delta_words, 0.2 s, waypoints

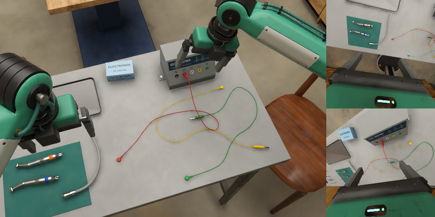R 98 684 488, -29 95 -5, 95 30 11, 110. L -206 576 231, 0 100 0, 96 0 29, 110. Camera 867, 0 89 46, 100 0 0

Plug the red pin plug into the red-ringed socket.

R up 1 near 2 tipaway 0 L right 0 tipaway 0
